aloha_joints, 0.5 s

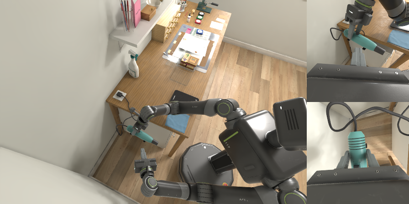R joints 33 37 101 39 -107 66, 594 -365 885, 39 4 -92, -70 -63 -33, 44. L joints 61 -16 54 57 -85 107, 596 -211 950, -13 -88 -45, -97 22 -14, 0. Torso joints 624. Camera 664 -5 1848, -23 -47 -85, -94 35 6
[1.056, -0.277, 0.934, 1.002, -1.489, 1.866, 0.00, 0.572, 0.637, 1.756, 0.679, -1.860, 1.145, 0.40, 0.624]

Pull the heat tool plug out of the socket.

[1.058, -0.218, 1.033, 1.051, -1.579, 1.932, 0.54, 0.354, 1.019, 1.768, 1.015, -1.662, 1.149, 0.25, 0.624]
